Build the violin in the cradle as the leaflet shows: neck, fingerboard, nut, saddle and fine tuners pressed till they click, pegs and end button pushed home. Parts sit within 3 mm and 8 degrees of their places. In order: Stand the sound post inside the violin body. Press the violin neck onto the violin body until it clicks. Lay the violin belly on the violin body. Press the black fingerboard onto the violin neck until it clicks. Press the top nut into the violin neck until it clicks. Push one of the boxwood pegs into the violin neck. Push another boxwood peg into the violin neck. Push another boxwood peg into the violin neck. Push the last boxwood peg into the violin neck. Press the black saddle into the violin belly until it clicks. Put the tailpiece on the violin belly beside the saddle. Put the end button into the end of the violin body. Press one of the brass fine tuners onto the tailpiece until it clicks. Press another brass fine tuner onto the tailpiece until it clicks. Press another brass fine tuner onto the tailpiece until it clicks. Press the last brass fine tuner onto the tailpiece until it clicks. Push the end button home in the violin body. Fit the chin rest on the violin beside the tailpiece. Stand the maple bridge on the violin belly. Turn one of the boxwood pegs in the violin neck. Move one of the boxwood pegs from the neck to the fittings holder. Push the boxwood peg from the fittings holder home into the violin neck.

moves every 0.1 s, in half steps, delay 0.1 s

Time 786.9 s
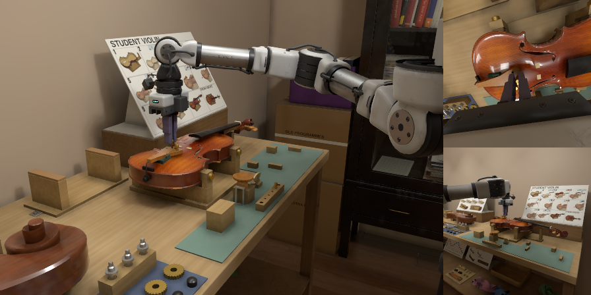C519 R465582502498600498549503587008e556534503

hold
R500510500
R500518500
R500520500
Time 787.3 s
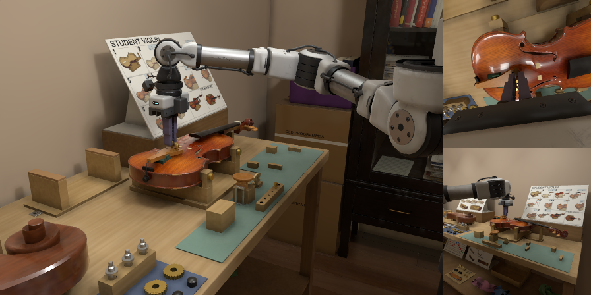C519 R465583502498600498549503587008e556535503

R500518500
R500520500
R500516500
R499506498501500497500
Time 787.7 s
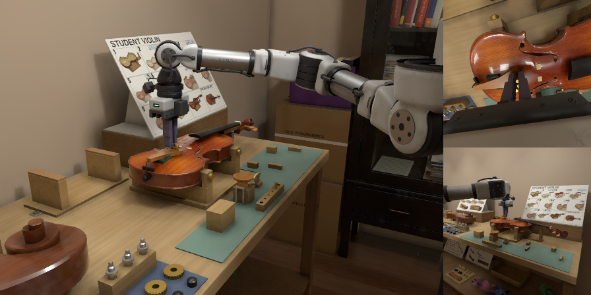C519 R465584502498600498549503587008e557536503

R497498499503500496500
R497496499
hold
hold
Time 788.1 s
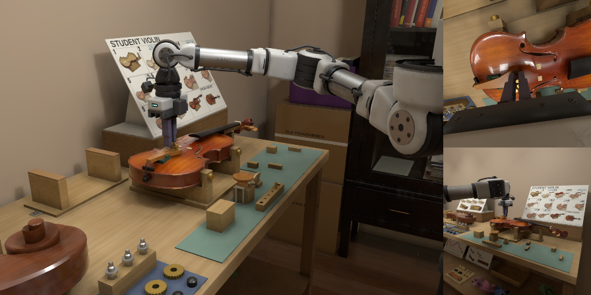C519 R465583502499600499549501587008e556535503

hold
hold
R500502500500500500510
R500502500500500500508
hold
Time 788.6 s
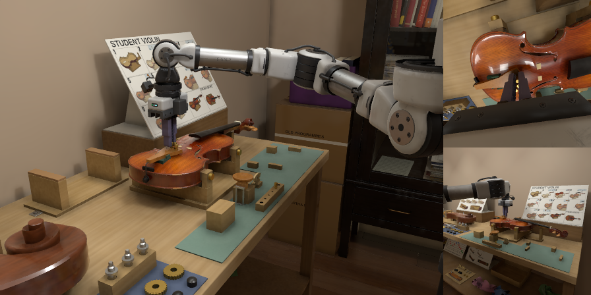C519 R465583502499600499549501587008e556535503

hold
R500498500
R502482499
R509468500500504500506
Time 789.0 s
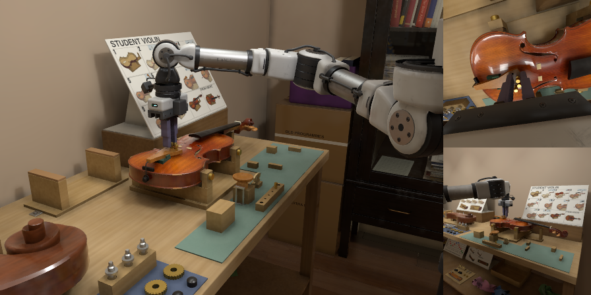C519 R465583502499600499549501587016e556535503

R538470500500522500500
R570482498500542500500
R589500496500554500500
R597516494499560498500
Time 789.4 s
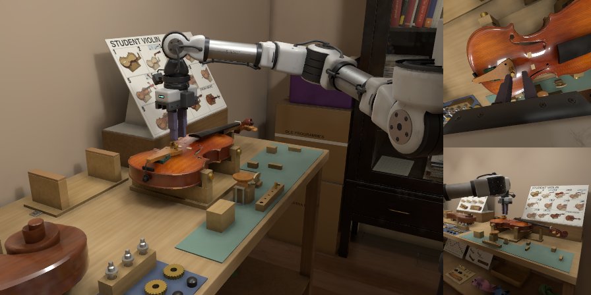C519 R473578502499600500562501578022e563532505

R597526494499560498500
R597530494499560498500
R597534494500560500500
R595536495500560500500
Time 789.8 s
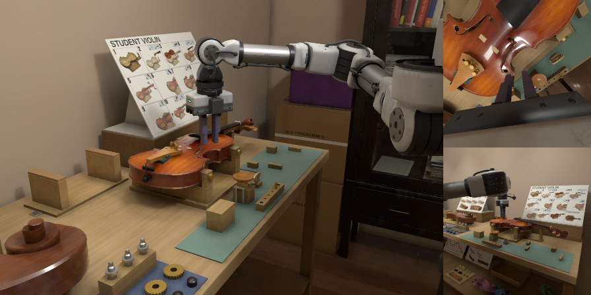C519 R494582501499600500590501544022e584532509

R593538496499560498500
R593540496497560499500
R590542495497560499500
R589544496499558498500e590520480
